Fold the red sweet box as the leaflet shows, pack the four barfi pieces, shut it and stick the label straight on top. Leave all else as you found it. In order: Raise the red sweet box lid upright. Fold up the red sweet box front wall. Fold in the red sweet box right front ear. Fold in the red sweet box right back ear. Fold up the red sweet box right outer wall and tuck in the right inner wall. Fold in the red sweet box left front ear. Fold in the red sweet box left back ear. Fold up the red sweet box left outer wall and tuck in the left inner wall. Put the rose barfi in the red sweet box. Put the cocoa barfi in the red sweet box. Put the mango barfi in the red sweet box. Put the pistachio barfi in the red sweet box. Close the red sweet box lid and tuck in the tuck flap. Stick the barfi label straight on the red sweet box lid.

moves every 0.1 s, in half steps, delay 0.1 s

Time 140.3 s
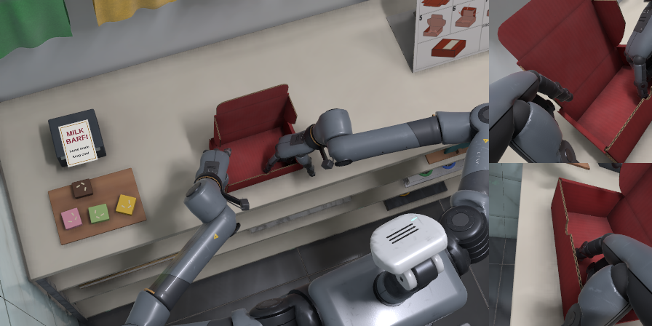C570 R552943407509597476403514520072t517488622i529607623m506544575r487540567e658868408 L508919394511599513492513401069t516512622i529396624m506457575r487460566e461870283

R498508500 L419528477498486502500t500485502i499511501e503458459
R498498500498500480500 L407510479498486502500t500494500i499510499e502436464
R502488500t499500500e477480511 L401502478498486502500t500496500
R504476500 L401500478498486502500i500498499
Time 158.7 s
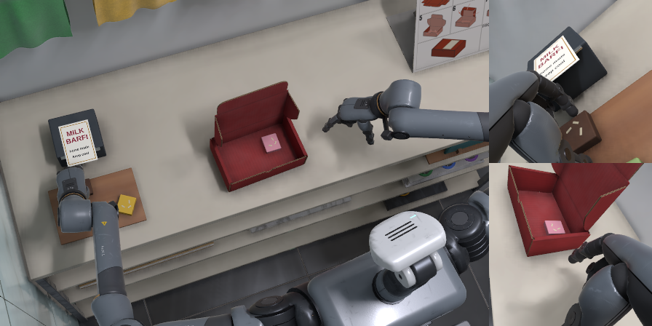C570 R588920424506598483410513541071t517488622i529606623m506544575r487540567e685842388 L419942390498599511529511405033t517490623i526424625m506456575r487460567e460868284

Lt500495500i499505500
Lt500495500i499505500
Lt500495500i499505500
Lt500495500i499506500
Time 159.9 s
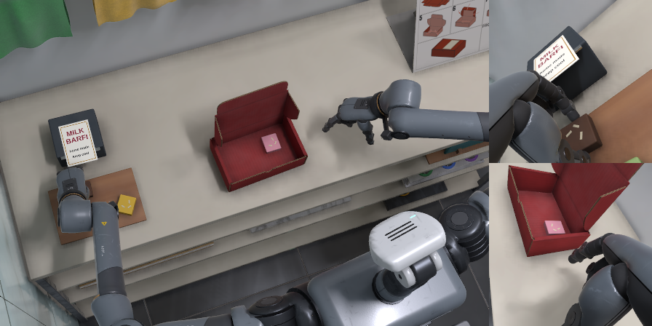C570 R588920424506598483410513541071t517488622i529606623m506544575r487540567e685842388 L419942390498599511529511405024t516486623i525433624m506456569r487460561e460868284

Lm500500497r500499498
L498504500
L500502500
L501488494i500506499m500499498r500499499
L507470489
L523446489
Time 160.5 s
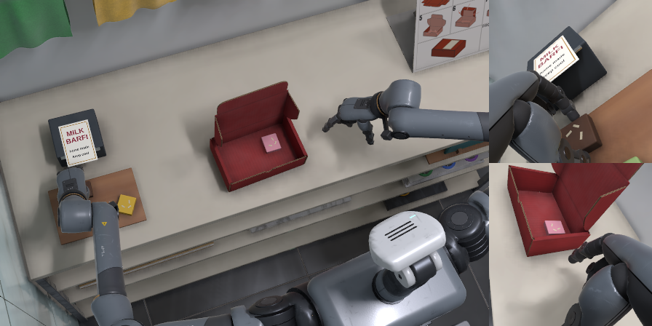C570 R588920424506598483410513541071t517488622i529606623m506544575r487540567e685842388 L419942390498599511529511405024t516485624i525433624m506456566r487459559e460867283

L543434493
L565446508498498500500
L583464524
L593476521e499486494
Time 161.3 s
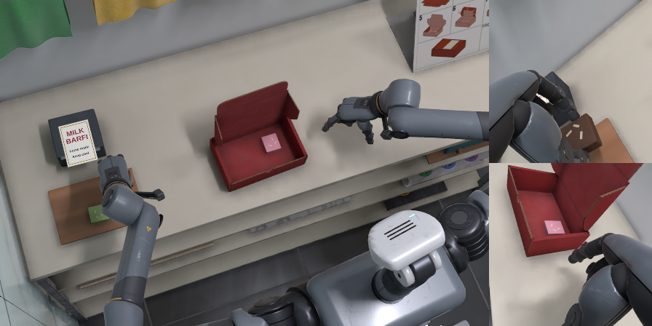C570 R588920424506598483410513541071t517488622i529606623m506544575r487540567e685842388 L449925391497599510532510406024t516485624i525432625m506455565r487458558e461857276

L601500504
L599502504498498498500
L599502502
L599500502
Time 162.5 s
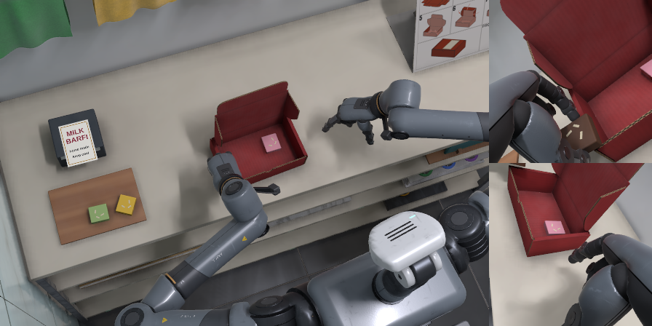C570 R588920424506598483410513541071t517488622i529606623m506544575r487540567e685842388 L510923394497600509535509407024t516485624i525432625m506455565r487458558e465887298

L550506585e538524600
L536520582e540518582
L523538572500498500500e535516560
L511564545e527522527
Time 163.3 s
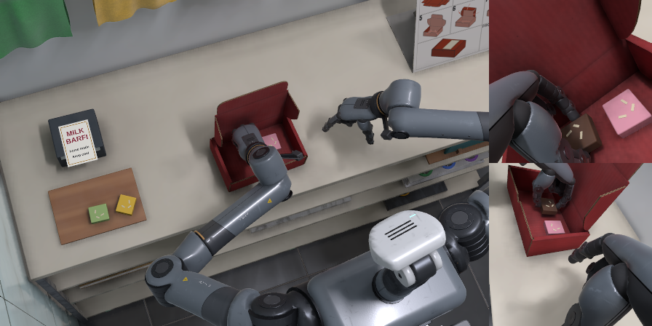C570 R588920424506598483410513541071t517488622i529606623m506544575r487540567e685842388 L526939419497600506537507407024t516485624i525432625m506455565r487458558e478897322

L500512500
hold
hold
L498508498
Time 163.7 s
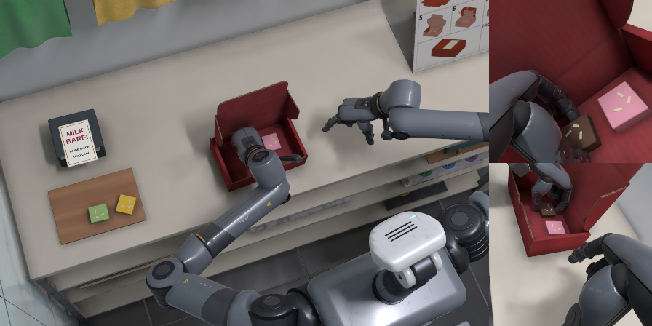C570 R588920424506598483410513541071t517488622i529606623m506544575r487540567e685842388 L526943419498600508537508407024t516485624i525432625m506455565r487458558e478898322

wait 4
L498508500i499506499
L496508502t501497500i500502500
L496508502t501500500i500499500
L496508502t500501500
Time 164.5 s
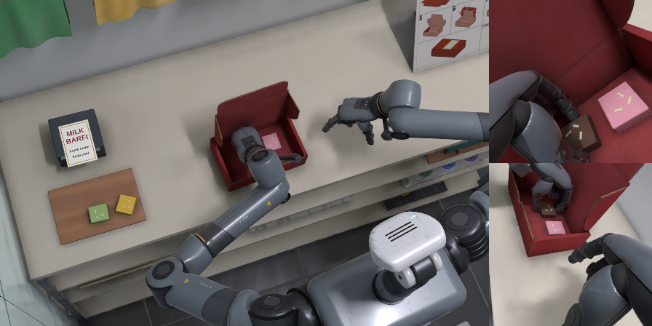C570 R588920424506598483410513541071t517488622i529606623m506544575r487540567e685842388 L526943419498600507537508407025t516486624i525433625m506455565r487458558e478898322

L496506502500498500500t500501500i500498500
L498502498t500502500i500498500
L499494494t500504500i500496500
L501482492t501510500i502485500m500501504r500501504
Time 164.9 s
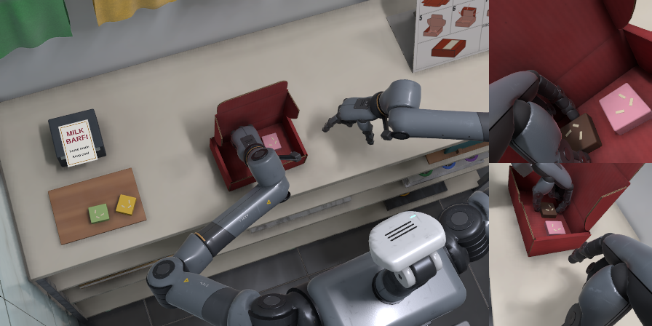C570 R588920424506598483410513541071t517488622i529606623m506544575r487540567e685842388 L526943420498600507538507408027t516487623i526430625m506455565r487458558e479898322

L505464489t501512500i502482500m500501507r500501505
L506450485t500507500i501487500m500501507r500501506
L508438483t500501500m500500506r500501504
L505436475500502500500t500498500r500500503e484476500
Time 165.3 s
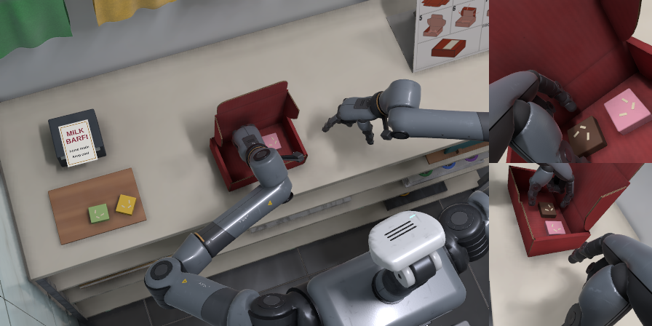C570 R588920424506598483410513541071t517488622i529606623m506544575r487540567e685842388 L526937418498600507538508408044t517497624i527415625m506456570r487459562e477897322

L488452451498508504500r500500502
L469474427499514506500m500500501
L452484419499516506500t500499500
L442488422499516506500
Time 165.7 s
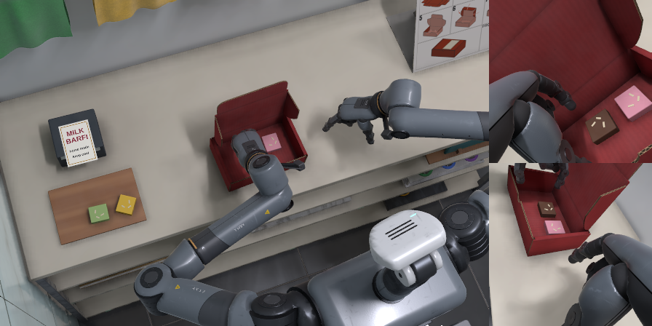C570 R588920424506598483410513541071t517488622i529606623m506544575r487540567e685842388 L525926409496600507534508406045t517496624i527413625m506456574r487460566e471892314

L432492436499516506500
L424494451497516506500
L415496466497516506500e474416414
L409498477499516506500e483412425
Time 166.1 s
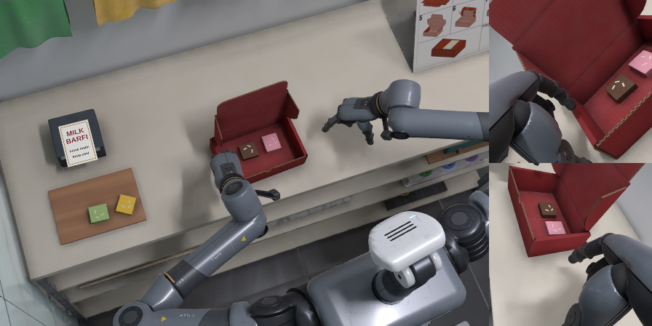C570 R588920424506598483410513541071t517488622i529606623m506544575r487540567e685842388 L509923393492599508520509402044t517496624i527413625m506456575r487460566e462880292

L405500481499516506500e492416434
L405500483499516506500e499418444
L407500483501516506500e505418455
L407500481501516508500
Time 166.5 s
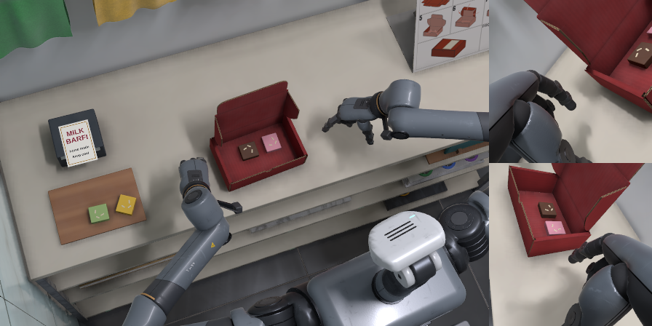C570 R588920424506598483410513541071t517488622i529606623m506544575r487540567e685842388 L489923388488599508507509401044t517495624i527413625m506456575r487460566e460862278

L407504481499516508500
L409510483499516506500
L411524482499516506500
L415536482499516506500
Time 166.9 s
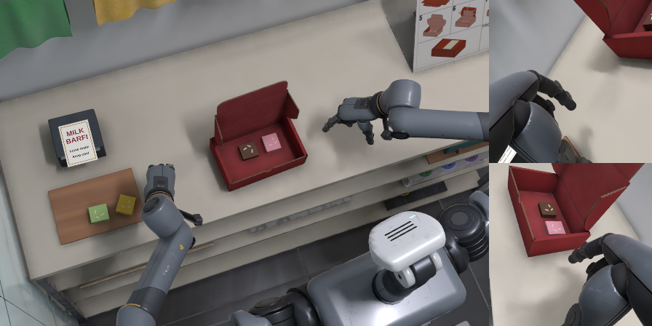C570 R588920424506598483410513541071t517488622i529606623m506544575r487540567e685843388 L469925385484598510494509401044t517495624i527413625m506456575r487460566e462848272

L415538482499518506500
L419532483501516506500
L450518490501510506500
L484506498
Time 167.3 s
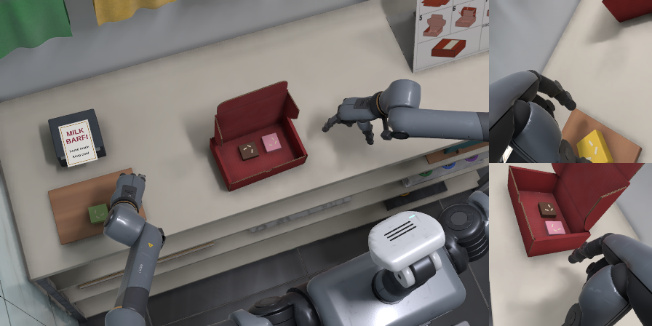C570 R588920424506598483410513541071t517488622i529606623m506544575r487540567e685843388 L452932381482598511482508402044t517495624i527413625m506456575r487460566e462847272

L500500500
hold
hold
hold
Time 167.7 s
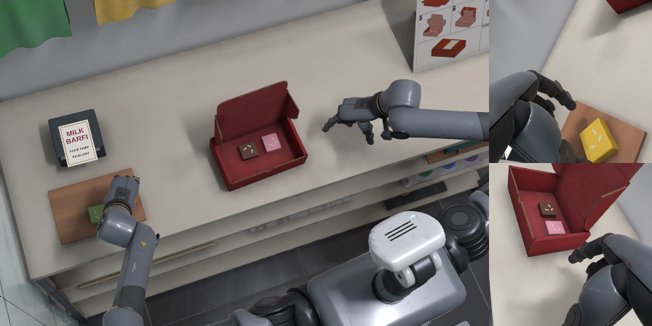C570 R588920424506598483410513541071t517488622i529606623m506544575r487540567e685843388 L448933381480597512479508402044t517495624i527413625m506456575r487460566e462847273

hold
L498524500500504500500t500497500i500503500
L498544502500508498500t500496500i499504500
L498544502500506498500i499504500
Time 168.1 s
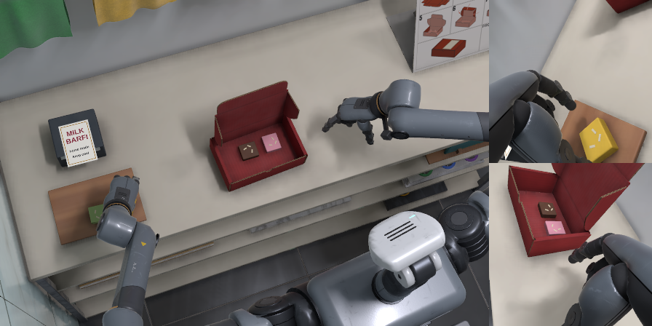C570 R588920424506598483410513541071t517488622i529606623m506544575r487540567e685843388 L448935381480597512478508403043t517495624i527413625m506456575r487460566e462848273

L498532500t500497500i500505500
L500518500t500497500i500504500
Li500505500
Lt500497500i499505500
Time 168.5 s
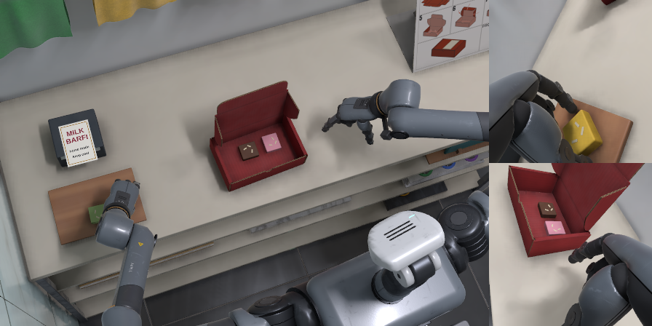C570 R588920424506598483410513541071t517488622i529606623m506544575r487540567e685843388 L448942381482597513476508403037t517492624i527419625m506456575r487460566e461853275

L500502500t500497500i499505500
Lt500496500i499505500
Li499506500
Lt501496500i500506500
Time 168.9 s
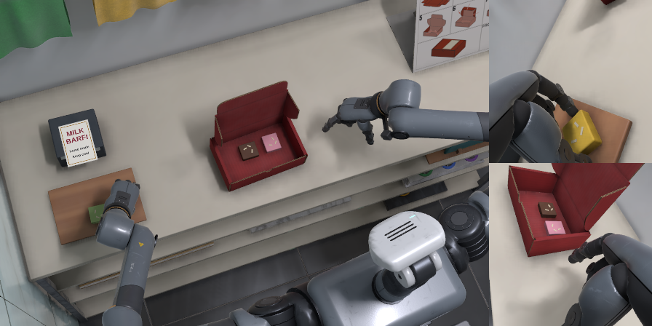C570 R588920424506598483410513541071t517488622i529606623m506544575r487540567e685843388 L448942381481597512476508403032t516490624i526425625m506456575r487460566e461853275

Lt501495500i500506500
Lt501497500i500503499
Lt501493500i500506499m500500498r500500498
Lm500500497r500500497
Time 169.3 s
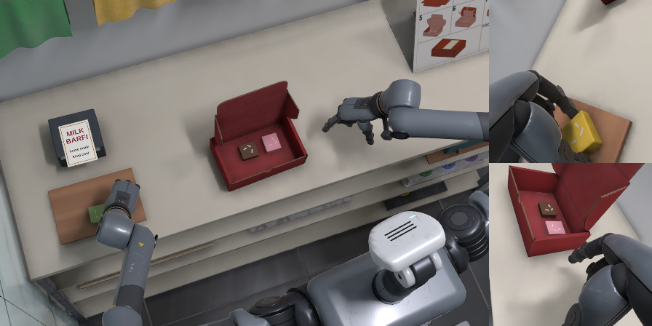C570 R588920424506598483410513541071t517488622i529606623m506544575r487540567e685843388 L448942381481597513476508403029t516488624i526429625m506456575r487460566e461853275

Lt501491500i499507499
Lt501491499m500500497r500500497
Li499507498m500500497r500500497
Lm500500497
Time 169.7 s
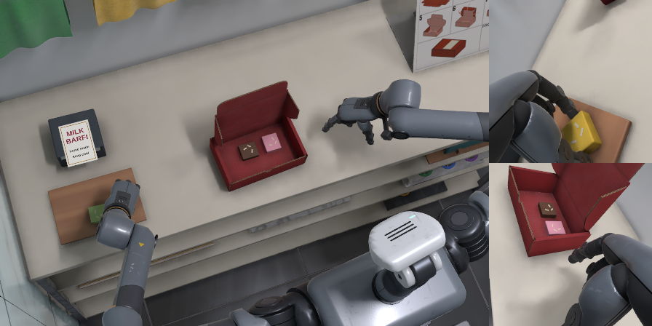C570 R588920424506598483410513541071t517488622i529606623m506544575r487540567e685843388 L448942381481597512476508403027t516487624i526430625m506456571r487459563e461853275

Lm500500497r500500497
L500494500
L500480500t502492500m500500497r500499498
L504460504500504502500t502494500i500505499m500499498
L521440506500514502500t502495500m500499500r500499500
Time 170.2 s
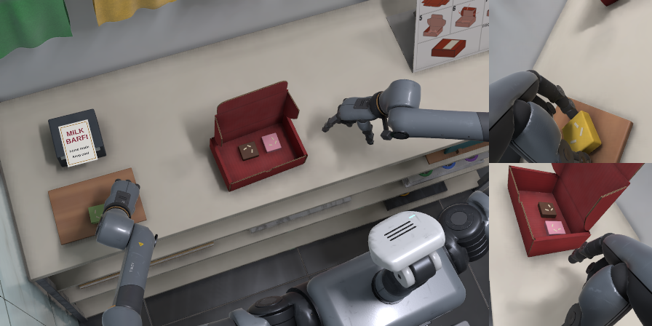C570 R588920424506598483410513541071t517488622i529606623m506544575r487540567e685843388 L448941381482597513476508403027t515487623i526430625m506456567r487459559e461852275

L545436509500522500500r500500501
L574452513498524500500m500500502r500500502
L591466517498526500500
L593470519498526500500
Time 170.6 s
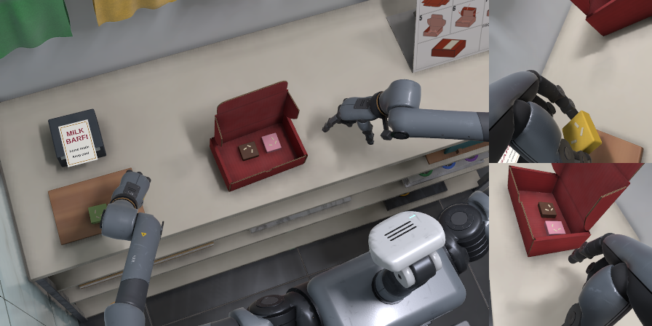C570 R588920424506598483410513541071t517488622i529606623m506544575r487540567e685843388 L458929383482597515462507408028t516487624i526430625m506455567r487459560e462845274

L593474519498524500500
L597484519500524500500
L601496518500524500500
L601500520498524500500e488530534
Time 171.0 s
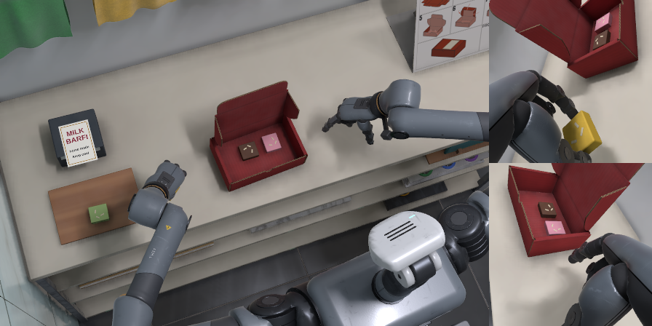C570 R588920424506598483410513541071t517488622i529606623m506544575r487540567e685843388 L478924387485597517445506416028t516487624i526430625m506456568r487459561e461846276

L599500521498526500500
L599500519500526500500
L599502519500524500500
L596500529498524500500t500494500i500504500m500501501
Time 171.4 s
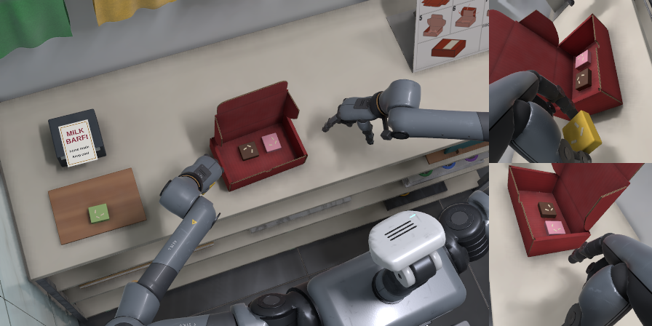C570 R588920424506598483410513541071t517488622i529606623m506544575r487540567e685842388 L500923391488597519430505428028t516487624i526430625m506456568r487459561e459854284

L592500542498524500500
L583502555500524500500
L574510560500526500500
L563522559500526500500
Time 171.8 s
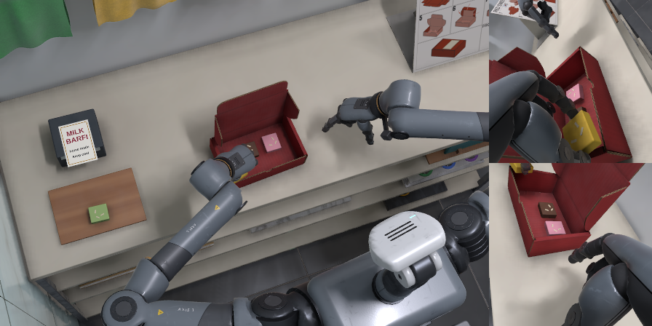C570 R588920424506598483410513541071t517488622i529606623m506544575r487540567e685842388 L520924399491597520419504442027t516486624i526429626m506457569r487459561e459866300

L548544547500524500500i500506498
L528572519500524500500i500507498e519530544
L512580499500520500500t501493499i500507498m500499499
L501560494500510500500i499507499m500499498r500500499
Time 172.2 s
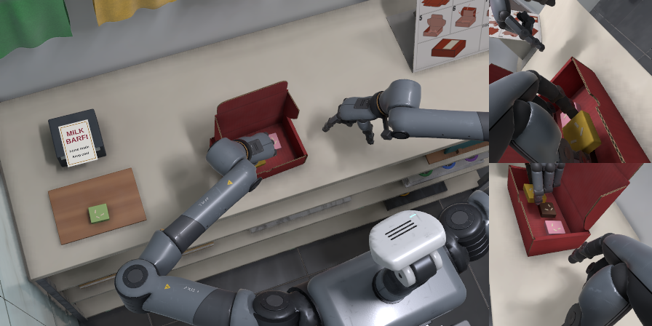C570 R588920424506598483410513541071t517488622i529606623m506544575r487540567e685842388 L531933409495598521409504459027t516487624i526430625m506457569r487459561e464874316

L500536496r500500498
L498520498t501494500i500506499
L500508500t501495500i500505499r500500499
Lm500500501r500500501
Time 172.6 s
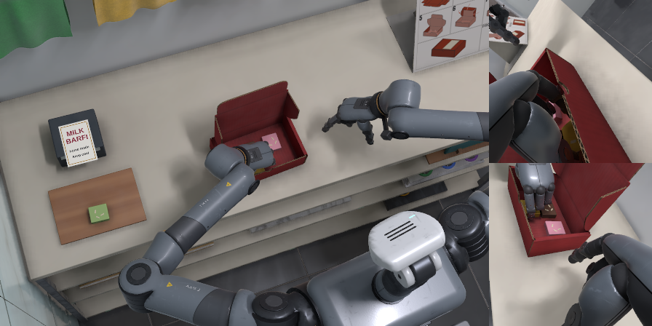C570 R588920424506598483410513541071t517488622i529606623m506544575r487540567e685842388 L532943408496598521407504463027t515487623i526430625m506456567r487459559e465878316

hold
Lt502493499
Li500505499
Lt501492499i499506499m500500499
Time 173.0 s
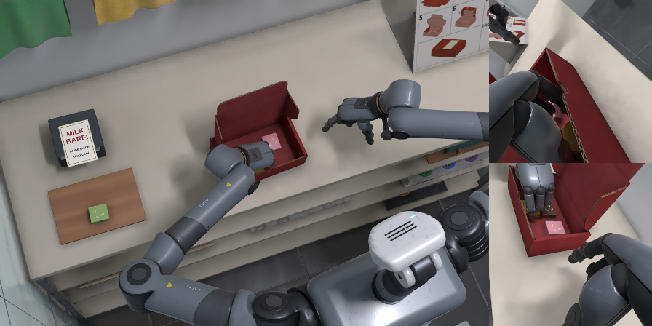C570 R588920424506598483410513541071t517488622i529606623m506544575r487540567e685842388 L532943408496598521407504463027t516487623i526430625m506456568r487459560e465878316

Lt501491500r500500499
Lt501492500m500500498
Lt501494500i500505499m500500499
L498502502t501498500i500502500m500500501
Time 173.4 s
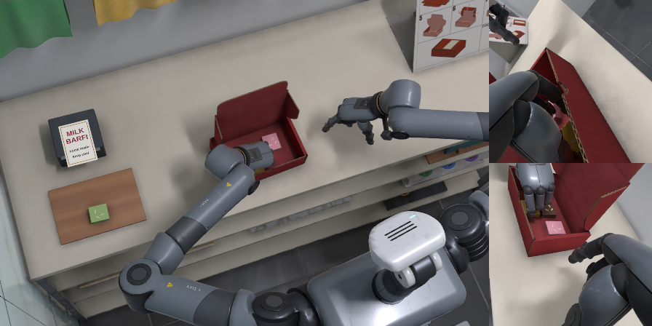C570 R588920424506598483410513541071t517488622i529606623m506544575r487540567e685842388 L532943408496598521407504463027t515487624i526430625m506456567r487458559e465878316

L496502504t500501500i500499500m500500501r500500501
L497502506t500501500
L497502508t500502500i500498500
Lt500502500i500497500
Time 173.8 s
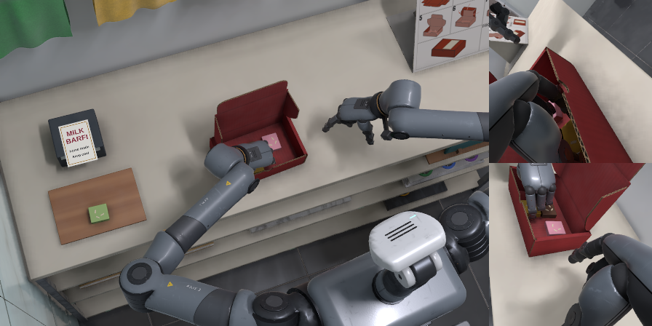C570 R588920424506598483410513541071t517488622i529606623m506544575r487540567e685842388 L532943409496598521407504463030t515489624i526429625m506456567r487459560e465878317

L498498502t501505499i501492500m500500501r500500501
L498490500t501510500i502482500m500501504r500501504
L498478500t501508500i502481500m500500505r500501505
L500462500t501503500i501490500m500500505
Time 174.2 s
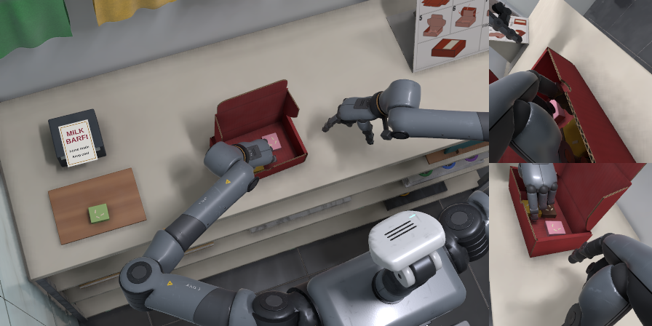C570 R588920424506598483410513541071t517488622i529606623m506544575r487540567e685842388 L531942409496598521407504463043t516496623i527417625m506456570r487459562e465878317

L500450500t500498500i500499500m500500504r500500503
L500440500
L495434495500498500500t500498500
L474450469500484498500
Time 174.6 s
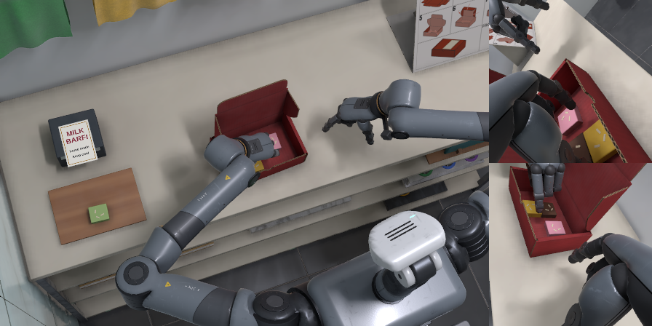C570 R588920424506598483410513541071t517488622i529606623m506544575r487540567e685842388 L531932409495598521407504463045t516496623i527412625m506456574r487459566e464873317

L447472442497470494500
L430484432497464492500
L420488437499464494500
L414494450499464494500
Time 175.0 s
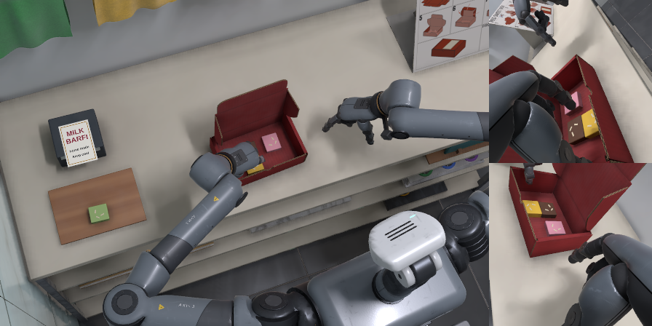C570 R588920424506598483410513541071t517488622i529606623m506544575r487540567e685842388 L519924398495598519418507443044t517495623i527412625m506456574r487459566e459866301

L409498462497464494500
L404500473497462492500
L401500479497462494500
L401500479497464494500
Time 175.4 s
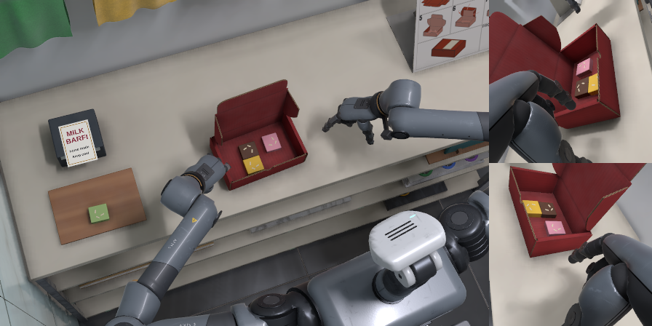C570 R588920424506598483410513541071t517488622i529606623m506544575r487540567e685842388 L498923390495599516437509422044t517495623i527412625m506456574r487459566e459855284

L401498478499464494500
L401500478499462494500
L403500477497464494500
L401500478497464494500
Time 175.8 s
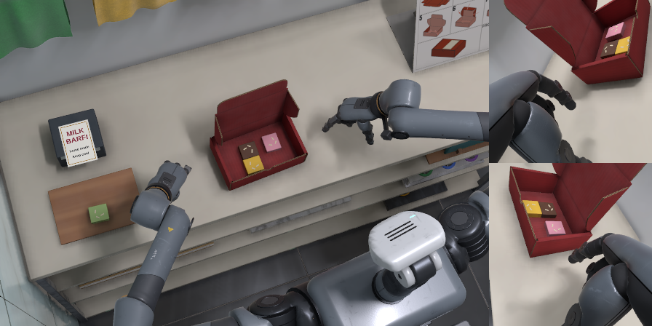C570 R588920424506598483410513541071t517488622i529606623m506544575r487540567e685842388 L477924385495599513462510408044t517495623i527412625m506456574r487459566e462846275

L401502478499462494500
L402508475499462494500
L404516475497464494500
L405526477497464494500
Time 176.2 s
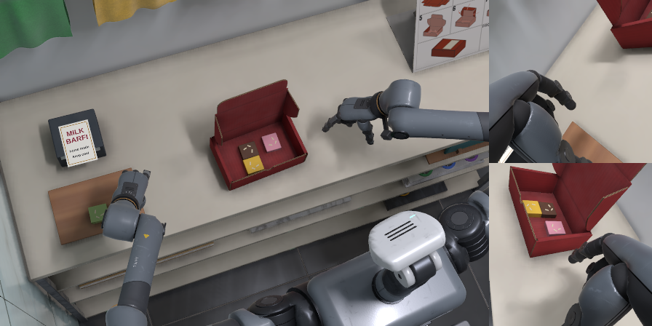C570 R588920424506598483410513541071t517488622i529606623m506544575r487540567e685842388 L455925380497599511490510401044t517495623i527412625m506456574r487459566e464841272

L405532477497464494500
L407534477500464496500
L413532478500466496500
L448518486500478498500
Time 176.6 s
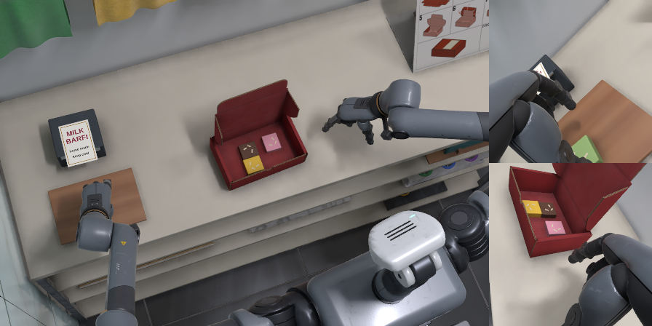C570 R588920424506598483410513541071t517488622i529606623m506544575r487540567e685842388 L435932375499600508517508402044t517495623i527412625m506456574r487459566e463844272

L481506496
hold
hold
hold
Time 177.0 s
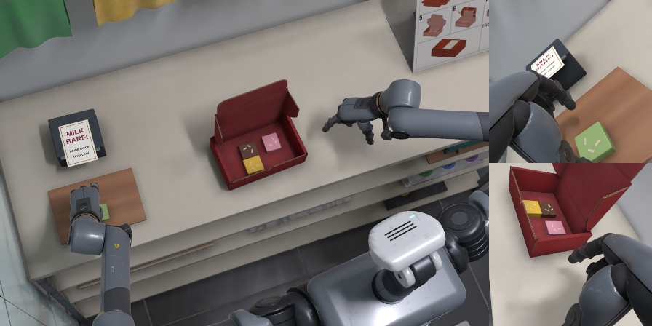C570 R588920424506598483410513541071t517488622i529606623m506544575r487540567e685842388 L430934375499600508524508403044t517495623i527412625m506456574r487459566e463846272

hold
hold
L500522500500498500500t500497500i499503500e497508506
L500544500500496498500t500496500i499504500
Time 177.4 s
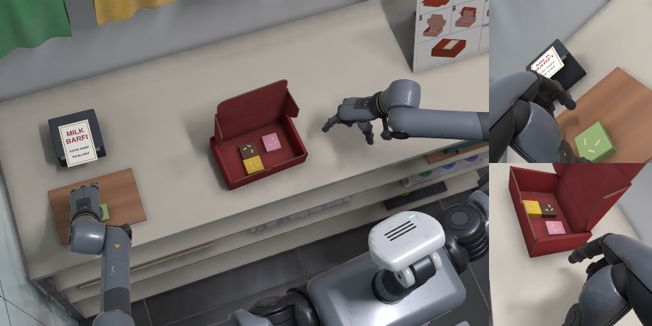C570 R588920424506598483410513541071t517488622i529606623m506544575r487540567e685842388 L430934375499600508524508403044t517495623i527412625m506456574r487459566e463846272

L502544502t500496500i499505500
L500534498t500496500i499504500
L500516498t500497500i499505500
L502504500t500497500i499505500
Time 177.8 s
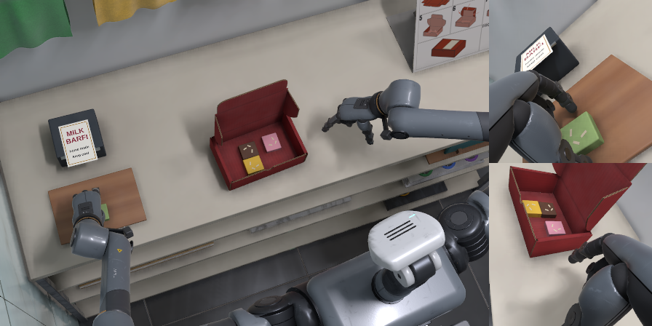C570 R588920424506598483410513541071t517488622i529606623m506544575r487540567e685842388 L430942375500600508526507404037t517491623i527417625m506456574r487459566e461851274

Lt500497500i499505500
Lt501497500i500505500
Lt501496500i500505500
Lt501496500i500505500
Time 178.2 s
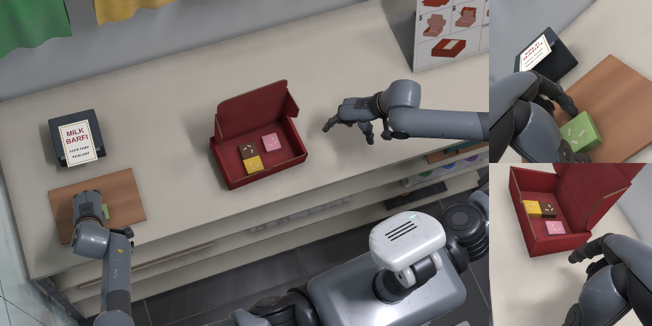C570 R588920424506598483410513541071t517488622i529606623m506544575r487540567e685842388 L431943374500600508526507404032t516489623i526424625m506456574r487459566e461851274

Lt500495500i499506500
Lt500495500i499506500
Lt500495500i499506500
Lt501498500i500503499
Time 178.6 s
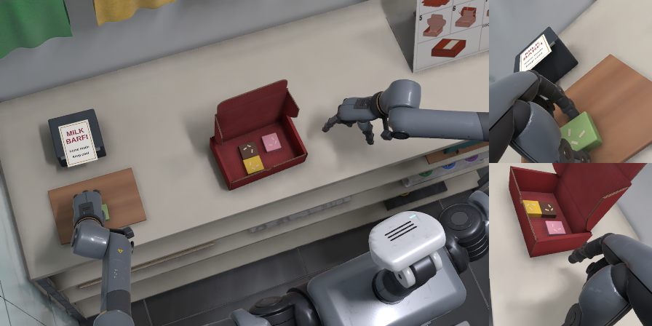C570 R588920424506598483410513541071t517488622i529606623m506544575r487540567e685842388 L431943374500600508526507404026t517486623i526430625m506456574r487459566e461851274

Lt501494499i500506498m500500498r500500498
Lt501493499m500500497r500500497
Lt501492500i500507499
Lm500500497r500500497
